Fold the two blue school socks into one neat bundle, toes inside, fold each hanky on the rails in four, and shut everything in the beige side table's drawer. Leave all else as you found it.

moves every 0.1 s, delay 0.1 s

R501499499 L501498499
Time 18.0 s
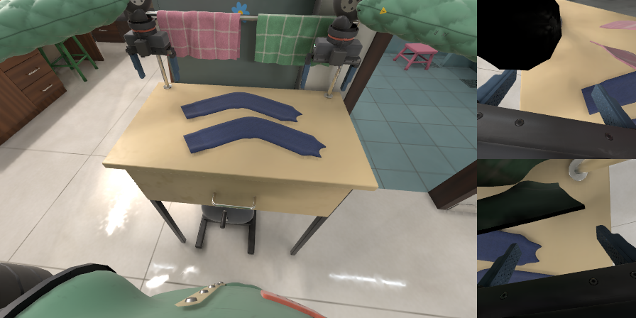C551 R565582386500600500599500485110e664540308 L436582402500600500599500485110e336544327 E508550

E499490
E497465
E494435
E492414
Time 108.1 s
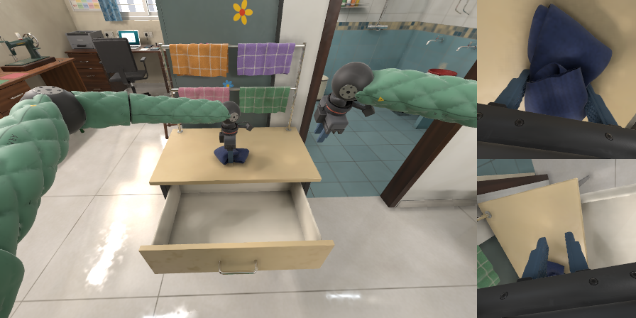C540 R568592387499594534502534406026e674545299 L491640422500600500502500400072e388552356 E500539

hold
L499500499500500500492
L499499499
hold
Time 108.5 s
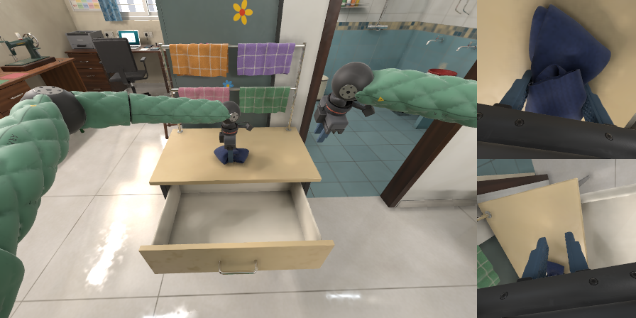C540 R568592387499594534502534406026e674545299 L491640422500600500502500400064e388552356 E500539

hold
L500500499500500500493
hold
hold
L499499498
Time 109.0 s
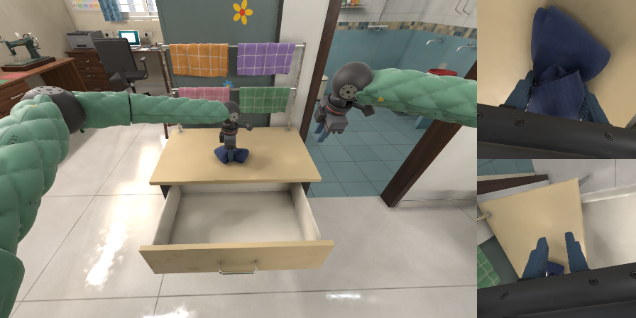C540 R568592387499594534502534406026e674545299 L492641422500600501502501400057e388552356 E500539

L499499498499500500493
hold
L499500499
hold
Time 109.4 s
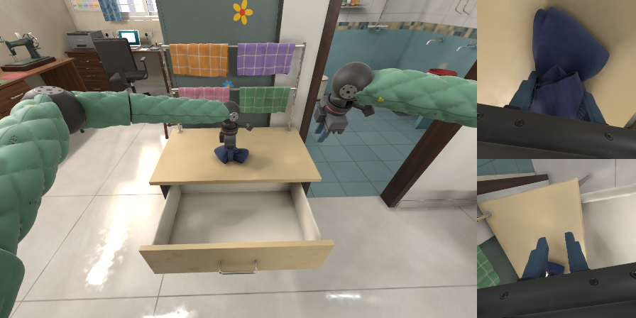C540 R568592387499594534502534406026e674545299 L491641422500600500502500400051e388552356 E500539

L499499499500500500492
hold
hold
L499500499
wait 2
L499499499500500500503
hold
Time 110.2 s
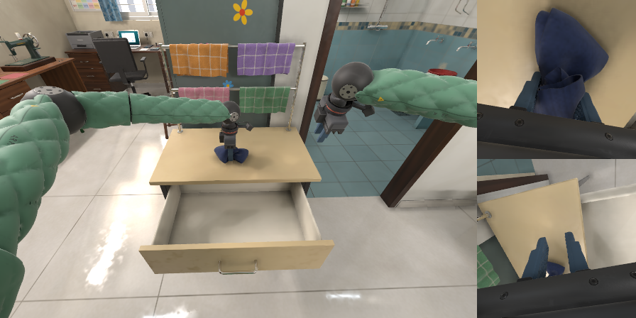C540 R568592387499594534502534406026e674545299 L491640422500600500502500400043e388552356 E500539

hold
hold
L500499499500500499497
hold
L499499499500500500500
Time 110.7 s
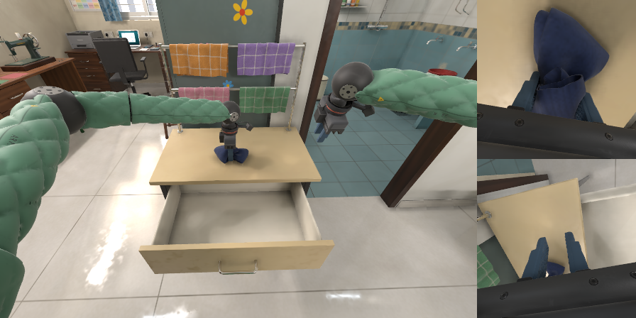C540 R568592387499594534502534406026e674545299 L491641422500600500502500400046e388552356 E500539

L499499499500500500509
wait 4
L499499499500500500493
hold
hold
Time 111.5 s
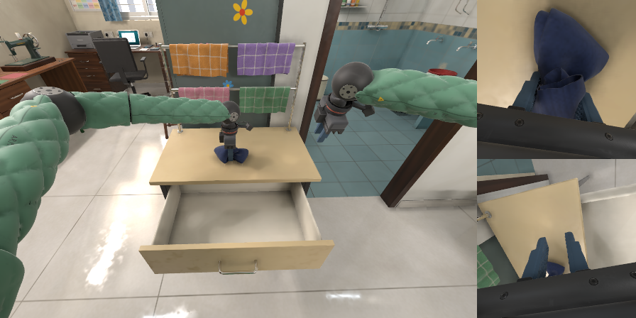C540 R568592387499594534502534406026e674545299 L491641422500600500502500400038e388552356 E500539

hold
L499499499500500500496
hold
hold
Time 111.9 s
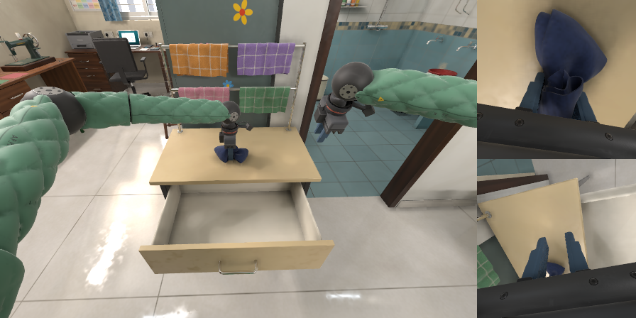C540 R568592387499594534502534406026e674545299 L491641422500600500502500400035e388552356 E500539

hold
L499500499500500500495
hold
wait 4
L499497498
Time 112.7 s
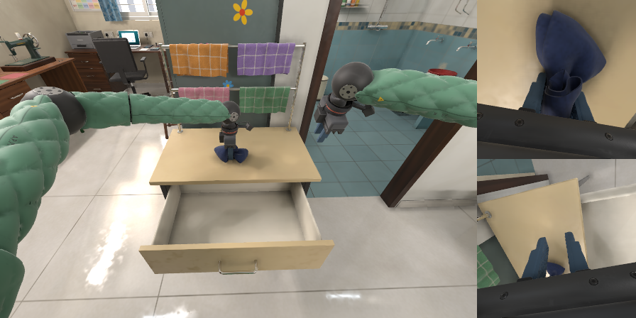C540 R568592387499594534502534406026e674545299 L491641422500600500502500400030e388552356 E500539

L499493498
L500487498
R499498498 L500482498
L499479497
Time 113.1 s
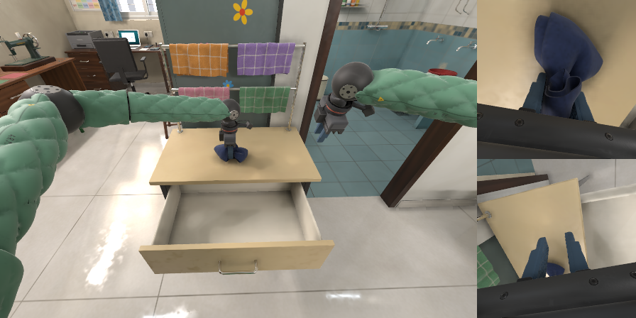C540 R568592387499594533502533406026e674545299 L492637422500600500502500400030e387551355 E500539

L498480495
L497483492e501492500
L497484489e499492499
L496484487
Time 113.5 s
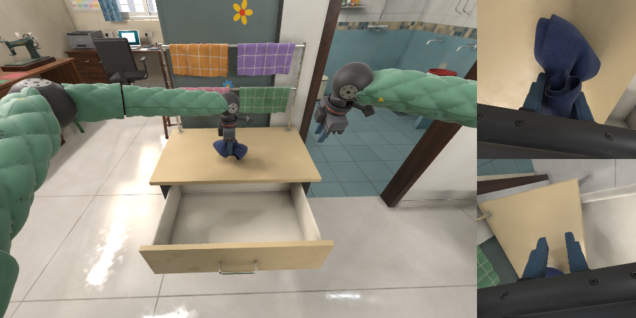C540 R568592387499594534502534406026e674545299 L491630419500600500502500400030e385546354 E500539

L494486484
L494488484
L494491486
L496494490
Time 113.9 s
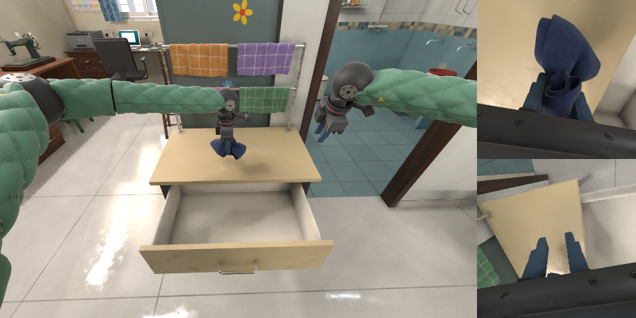C540 R568592387499594534502534406026e674545299 L489625413500600500502500400030e380544352 E500539

R499499499
L499498498
hold
hold
hold
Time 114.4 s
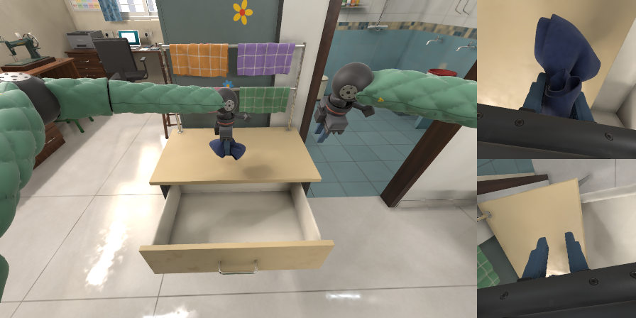C540 R568592387499594533502534406026e674545299 L488625412500600500502500400030e380543351 E500539

L498498494
L497499489
L495499482
L494499475e492500496
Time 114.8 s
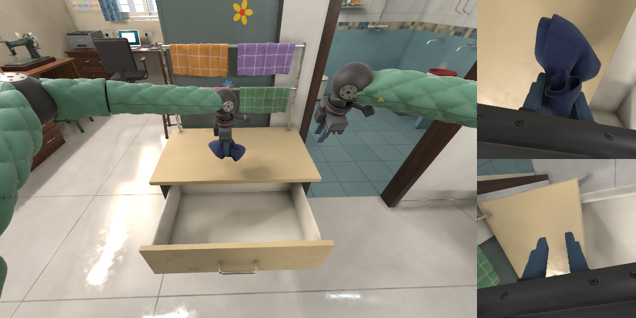C540 R568592387499594534502534406026e674545299 L487625408500600500502500400030e377543350 E500539

L493498469e491498495
L493498467
L492499465
L491499465
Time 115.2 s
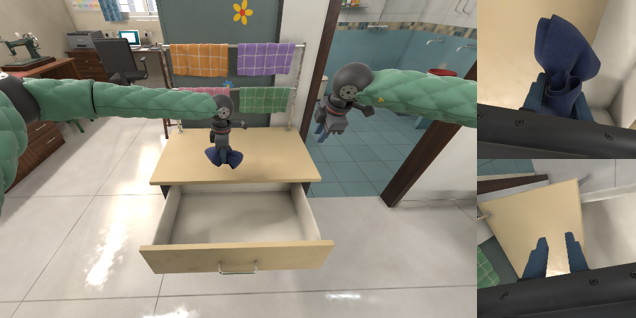C540 R568592387499594534502534406026e674545299 L485625395500600500502500400030e371542347 E500539

L490499466
L490499466e487500492
L490499467e490499493
L491499469e489501493
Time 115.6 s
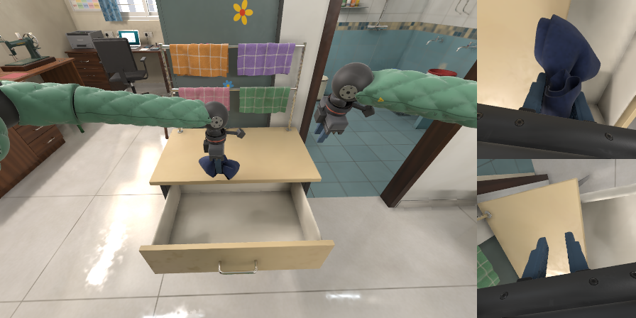C540 R568592387499594534502534406026e674545299 L481625381500600500502500400030e364541342 E500539

L490500469e490502493
L489500469
L488502468
L487506468
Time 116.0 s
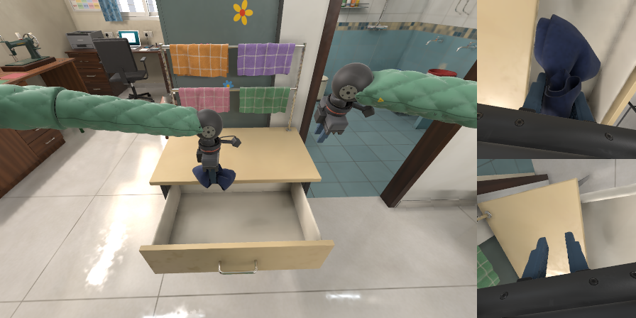C540 R568592387499594534502534406026e674545299 L477626369500600500502500400030e357541338 E500539

L486511468
L485515467
L485519469e488510491
L486522470
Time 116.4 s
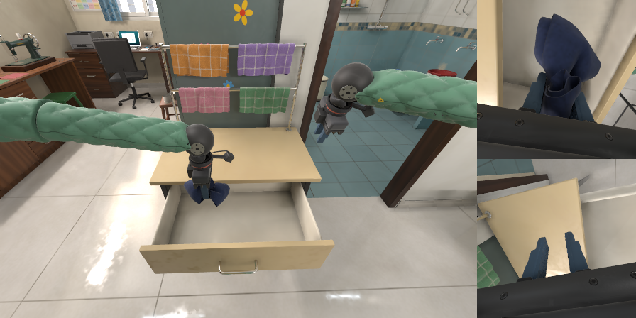C540 R569592388499594534502534406026e674545299 L471632356500600500502500400030e351545333 E500539

L488524475
L489525479
L492525486
L495525491
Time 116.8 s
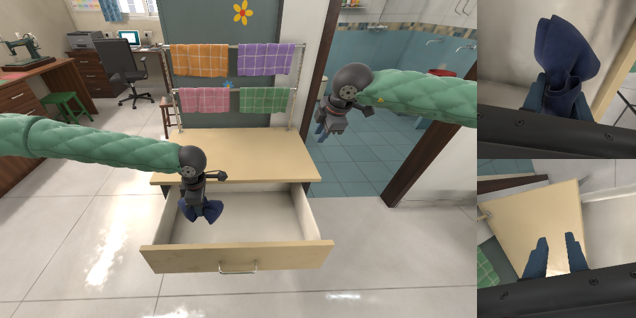C540 R569592388499594534502534406026e674545299 L467643348500600500502500400030e347551331 E500539

L497527495
L498528496e505516504
L498530497e506515505
L498532497
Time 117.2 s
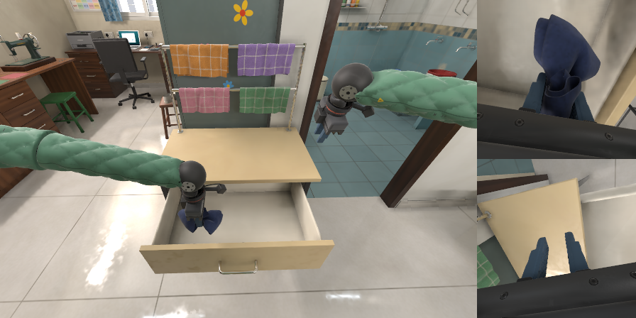C540 R569592388499594534502534406026e674545299 L466655346500600500502500400030e348557331 E500539

L498534497
L498533497
L499531498
L499528499e508515505
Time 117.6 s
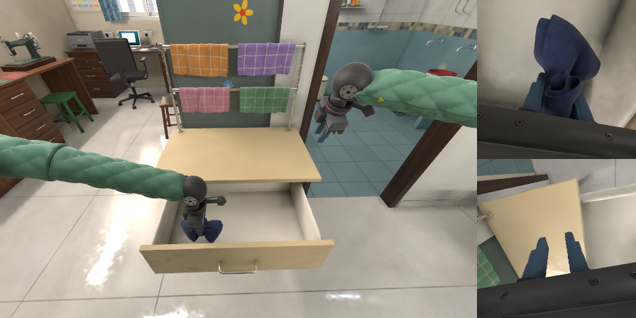C540 R569592388499594534502534406026e674545299 L465669345500600500502500400030e350566332 E500539

L499521499e508510505
L499514499e505508503
L499506499e503507501
Le502503501
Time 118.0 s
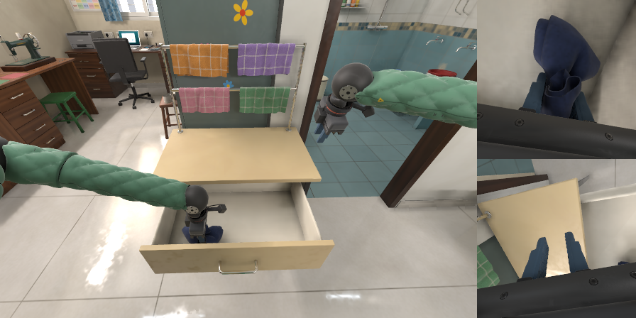C540 R569592388499594534502534406026e674545299 L465677345500600500502500400030e351569333 E500539

hold
L500499499
hold
hold
hold
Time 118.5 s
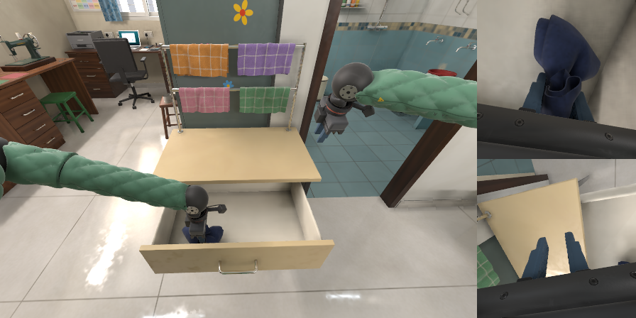C540 R569592388499594534502534406026e674545299 L465676345500600500502500400030e351569333 E500539

L500500500
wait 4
L499500499
L499502499
L499504499
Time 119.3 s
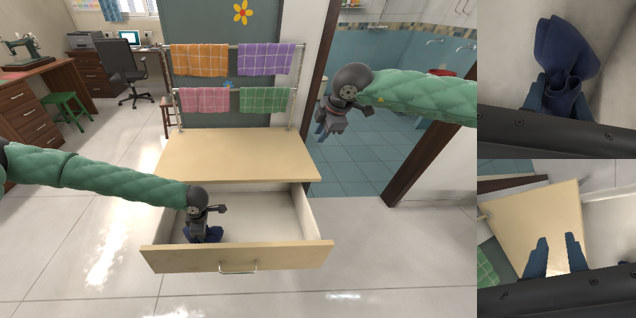C540 R569592388499594534502534406026e674545299 L465677346500600500502500400030e352569333 E500539

L499505499
L500505499
L500504499
L499504499
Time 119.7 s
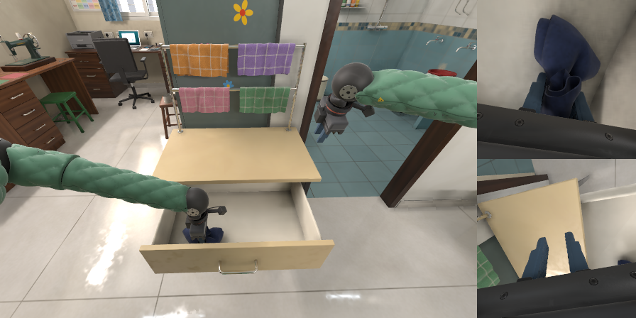C540 R569592388499594534502534406026e674545299 L466679345500600500502500400030e352571334 E500539

L499505499
L499505499
L500505500
L500505500
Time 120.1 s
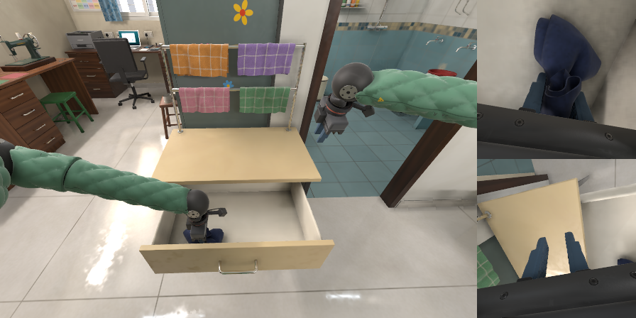C540 R569592388499594534502534406026e674545299 L465682345500600500502500400030e352573334 E500539

L499505499
L499505499
L499505499
L499505499
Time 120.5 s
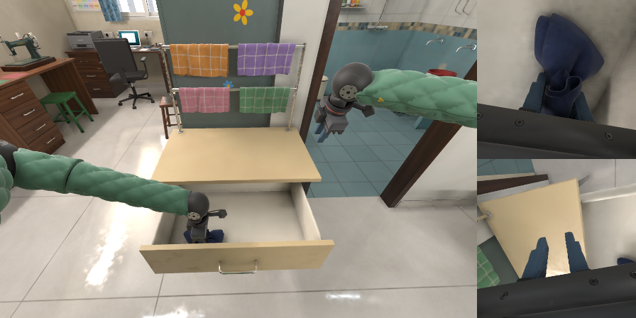C540 R569592388499594534502534406026e674545299 L465684346500600500502500400030e353574334 E500539

L499505499
L499498499
hold
hold
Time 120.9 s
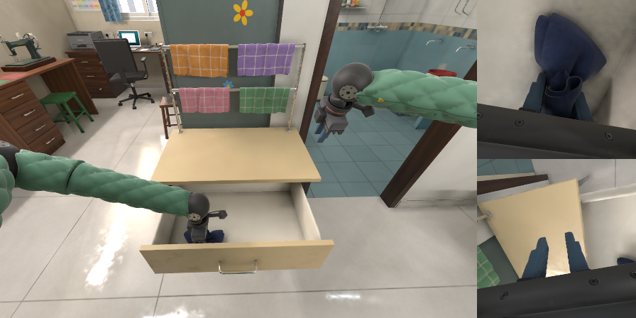C540 R569592388499594534502534406026e674545300 L465684346500600500502500400030e353574334 E500539

hold
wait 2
L499499499500500500510
hold
hold
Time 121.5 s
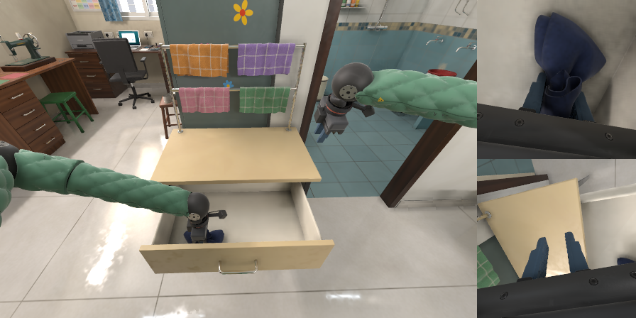C540 R569592388499594534502534406026e674545299 L465685345500600500502500400030e353574334 E500539

hold
L500498499500500500512
hold
L500499499501500500512
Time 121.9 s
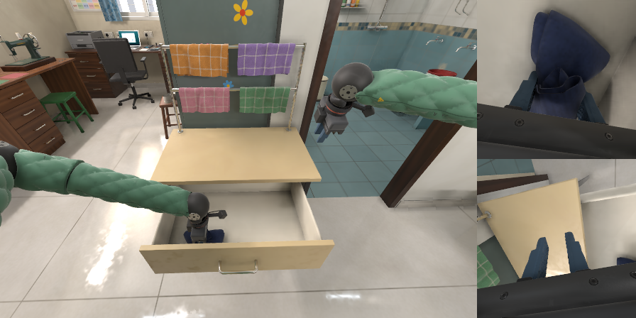C540 R569592388499594534502534406026e674545299 L465684345500600500502500400052e353574334 E500539

hold
L499499499500500500511
hold
L499499500500500500512
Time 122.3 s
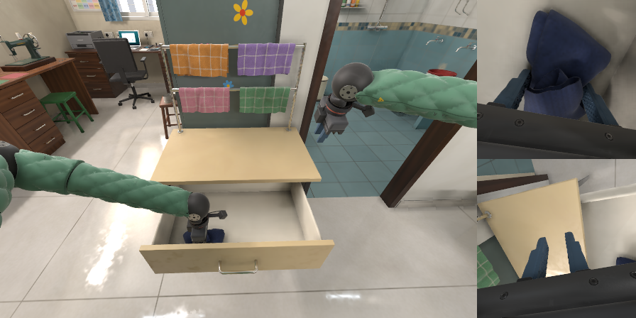C540 R569592388499594534502534406026e674545299 L465684345500600500502500400075e353574334 E500539

hold
L500499499500500500512
hold
L499499499500500500511
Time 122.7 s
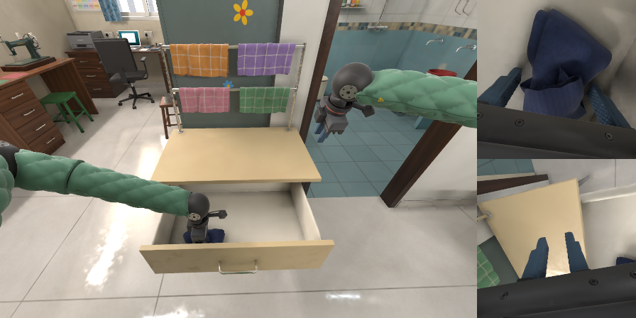C540 R569592388499594534502534406026e674545299 L465685345500600500502500400099e353574334 E500539

hold
hold
hold
L500497499
L500491499
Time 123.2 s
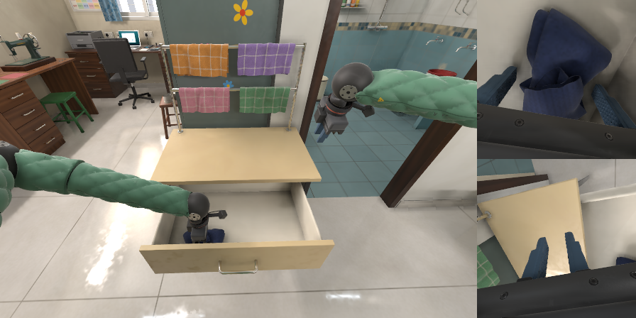C540 R569592388499594534502534406026e674545299 L465685345500600500502500400110e353574334 E500539

L500484499
L499478499
L499473499
L500471499e499484501
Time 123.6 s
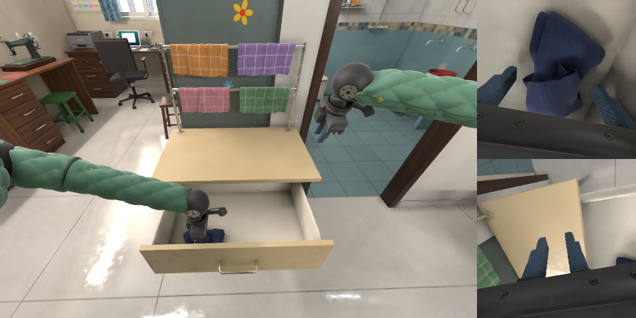C540 R569592388499594534502534406026e674545299 L465678345500600500502500400110e351570333 E500539

L500470500
L499470501
L499470502
L500471503
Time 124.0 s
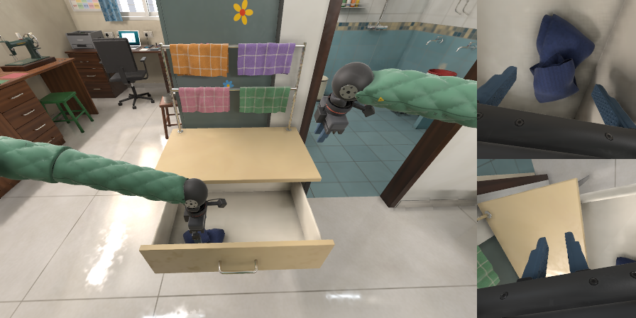C540 R569592388499594534502534406026e674545299 L465665346500600500502500400110e349563332 E500539

L500472504
L499478503e501486501
L499484503e500489501
L500491501
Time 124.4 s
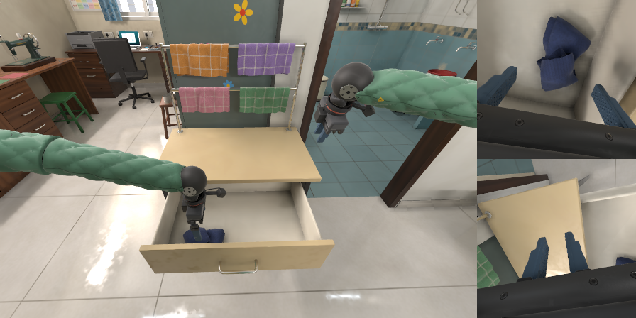C540 R569592388499594534502534406026e674545299 L466656348500600500502500400110e348557332 E500539

hold
hold
hold
L499502499500500500490
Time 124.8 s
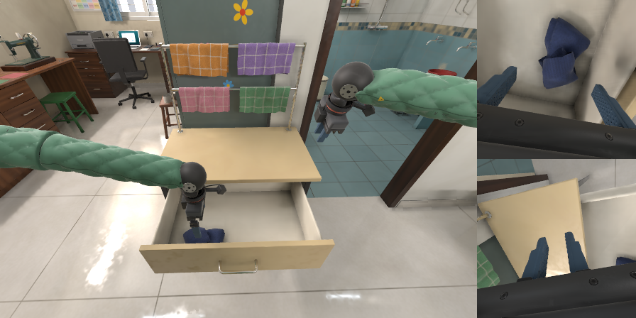C540 R569591388499594534502534406026e674545299 L466654348500600500502500400110e348557332 E500539

L499506499500500500467
L498510498
L498513497501500500471
L498515497
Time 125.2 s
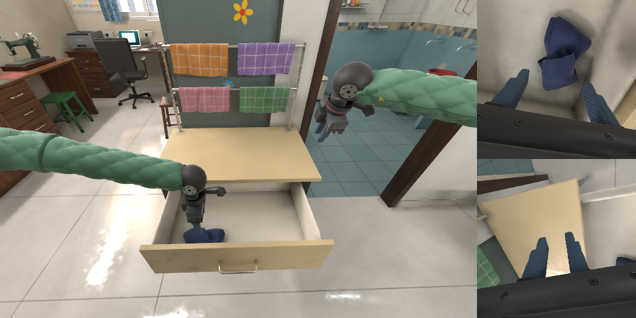C540 R569591388499594534502534406026e674545299 L465658347500600500502500400055e348559332 E500539

L499516497500500500472
L499516498
L499516499500500500490
L498516499
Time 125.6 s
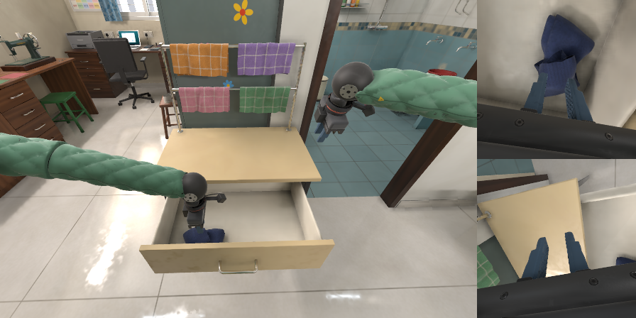C540 R569591388499594534502534406026e674545299 L465665347499600500502500400022e349564332 E500539

L499516499
L499516499e505510503
L499516499e506508504
L499515499
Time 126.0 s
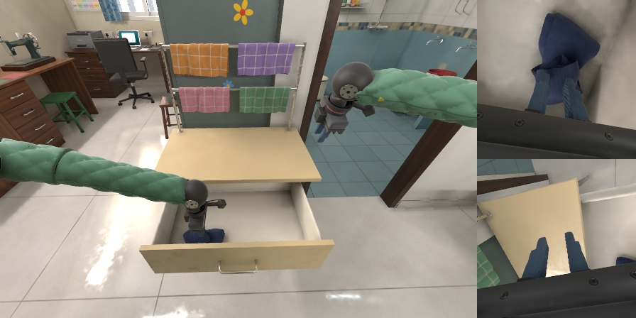C540 R569592388499594534502534406026e674545299 L465673347499600500502500400022e351567333 E500539

L499515499
L500511499500500500497
L500508499
hold
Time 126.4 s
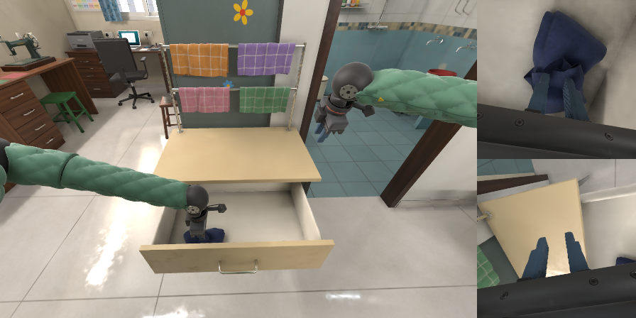C540 R569592388499594534502534406026e674545299 L465678347499600500502500400019e352570333 E500539

L499500500
hold
L499499499
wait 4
L499500499
hold
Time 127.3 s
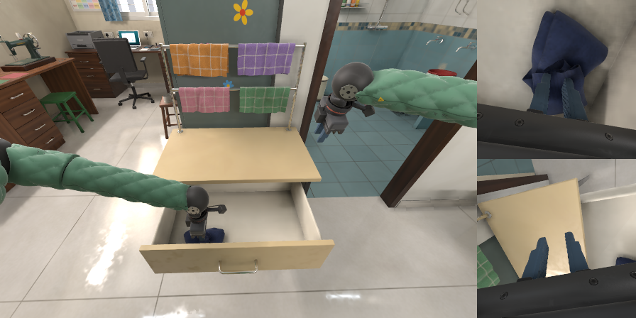C540 R569592388499594534502534406026e674545299 L465678347499600500502500400019e352571333 E500539

hold
L500500500
hold
hold
L499500499
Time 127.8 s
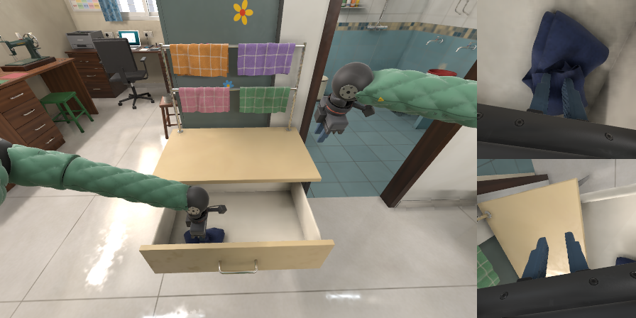C540 R569592388499594534502534406026e674545299 L465679347499600500502500400019e352571333 E500539

hold
L499500499
L499500499500500500506
hold
L500500499
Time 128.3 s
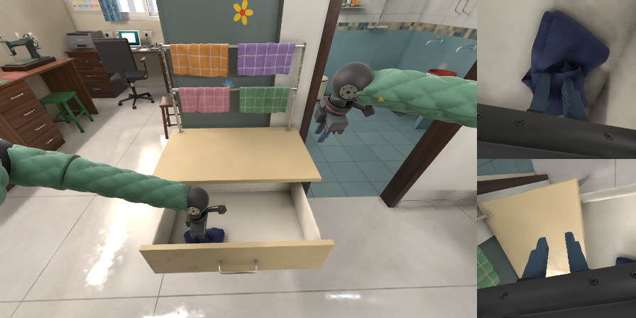C540 R569592388499594534502534406026e674545299 L465679347499600500502500400019e352571333 E500539

hold
L499500499501500499505
L499500499
L499500499500500500506
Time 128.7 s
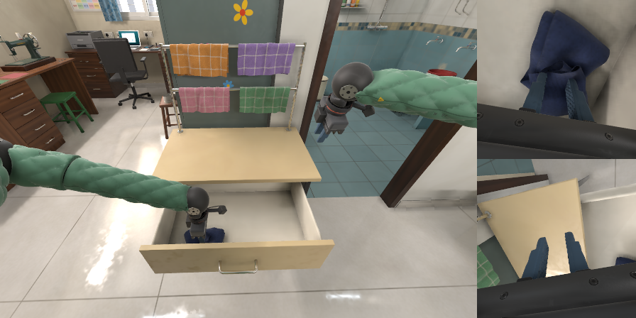C540 R569592388499594534502534406026e674545299 L465680347500600501502501400029e351571333 E500539

hold
L500500500500500500505
hold
hold
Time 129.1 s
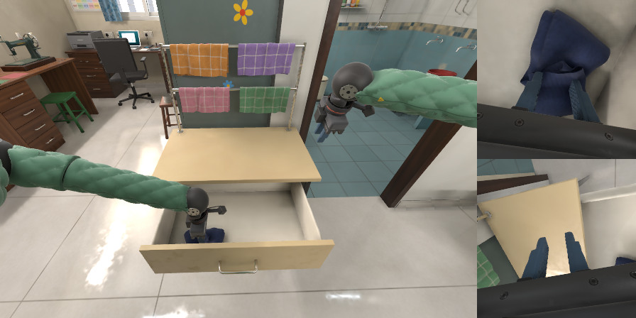C540 R569592388499594534502534406026e674545299 L465680347499600500502500400040e352572333 E500539

hold
L499500499
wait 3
L499494499
L499487499
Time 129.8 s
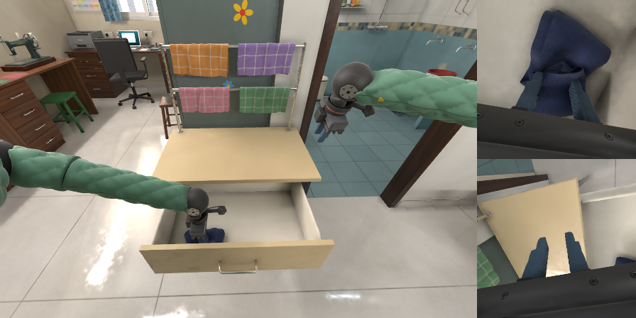C540 R569592388499594534502534406026e674545299 L465680347500600500502500400040e352571333 E500539

L499479499
L500474499500500500497
L500471499
L501471500e500485501
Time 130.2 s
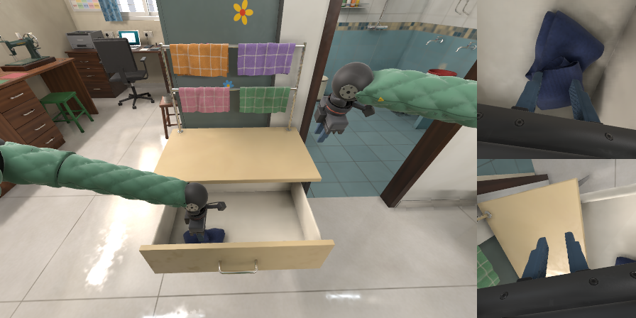C540 R569592388499594534502534406026e674545299 L465671347500600500502500400037e350567332 E500539

L503471502e501482503
L506471502500500500497
L508471503
L509472504500500500497
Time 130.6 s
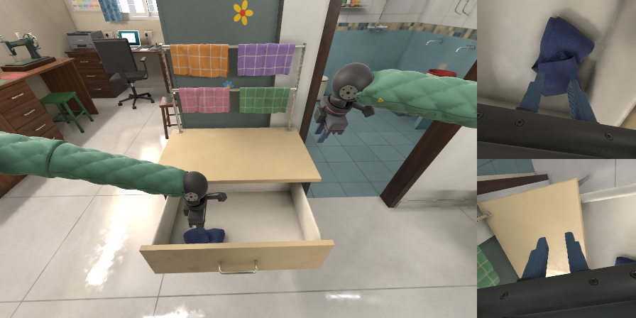C540 R569592388499594534502534406026e674545299 L467660348500600500502500400034e350560333 E500539

L510472506
L511475505
L510479504
L507484503
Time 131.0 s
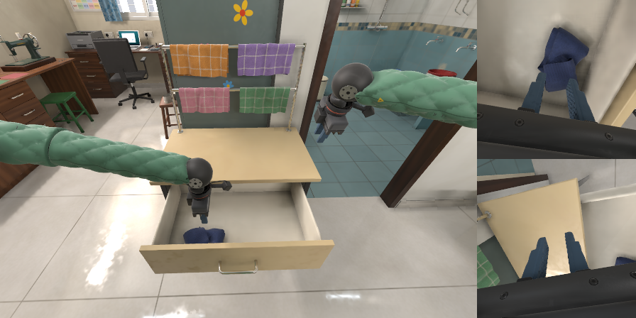C540 R569592388499594534502534406026e674545299 L471649350500600500502500400031e353555335 E500539

L504492502
L501497500
Le502498502
hold
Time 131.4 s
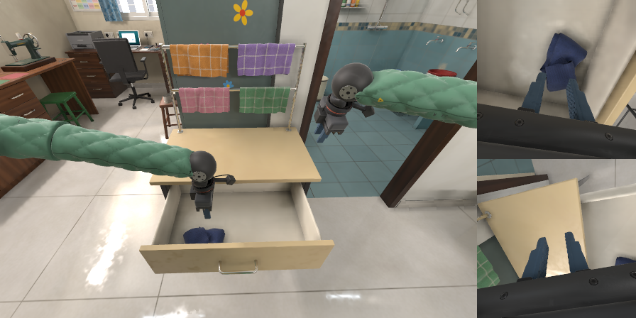C540 R568592388499594534502534406026e674545299 L473646351500600500502500400031e354554336 E500539

hold
R499497500 L499493500
R499497501 L499486501501500500500
R499496504 L500476503503500500500
